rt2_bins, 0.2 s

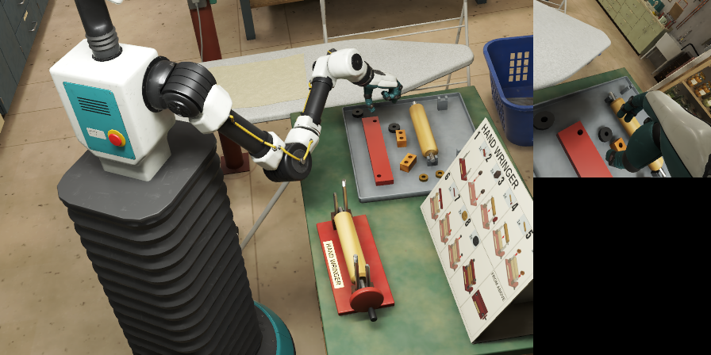R 512 -449 112, 4 -5 -100, 82 -57 6, 53, tips 15 13 124, 24 81 126, 6 81 125, -10 41 66, -21 39 60. Base. Camera -986 -987 1291, 63 41 -66, 43 -89 -14

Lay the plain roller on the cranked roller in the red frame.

0 132 90 127 133 131 88 111 128 128 128 128 128 128 128 128 128 128 128 128 128 128 128 128 128 128
